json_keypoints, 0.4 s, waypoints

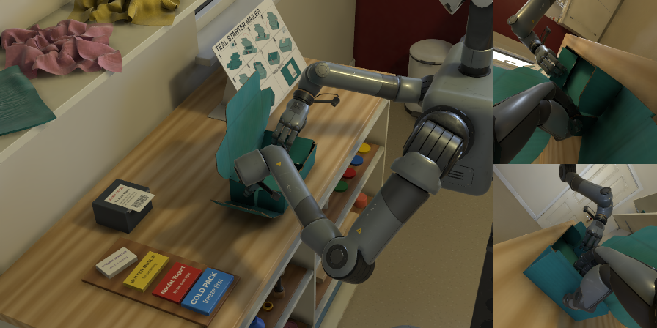R 558 -120 56, 24 27 -93, -7 96 26, 41, tips 17 19 124, 26 78 125, 6 75 124, -15 71 121. L 570 111 55, 43 -4 -90, -2 100 -5, 0, tips 17 -38 122, 24 -51 124, 6 -53 124, -13 -56 120. Base. Camera -134 1408 1248, 38 -70 -60, -89 -45 -5
{"right": {"points": [529.6, -152.5, 167.9, 560.3, -149.4, 48.0, 555.9, -90.3, 64.1], "thumb": [16.7, 18.6, 123.8], "index": [26.3, 77.6, 125.0], "middle": [5.6, 75.4, 124.1], "ring": [-14.7, 70.7, 120.9]}, "left": {"points": [518.8, 115.9, 163.2, 570.2, 121.0, 54.5, 570.5, 101.0, 55.5], "thumb": [16.8, -37.6, 122.5], "index": [23.9, -51.0, 123.5], "middle": [5.6, -52.8, 124.3], "ring": [-13.4, -55.6, 119.8]}, "base": [0.0, 0.0, 0.000]}

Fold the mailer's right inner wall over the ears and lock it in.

{"right": {"points": [514.3, -129.5, 152.9, 561.3, -146.9, 39.8, 559.2, -86.6, 45.9], "thumb": [16.4, 18.1, 123.8], "middle": [5.6, 74.4, 124.1], "ring": [-14.9, 71.3, 120.9]}, "left": {"points": [518.9, 116.0, 162.5, 570.4, 121.1, 53.8, 570.7, 101.1, 54.8], "thumb": [19.7, -56.3, 115.3], "index": [22.9, -41.0, 119.1], "middle": [5.6, -45.0, 119.8], "ring": [-13.6, -54.4, 118.9]}}
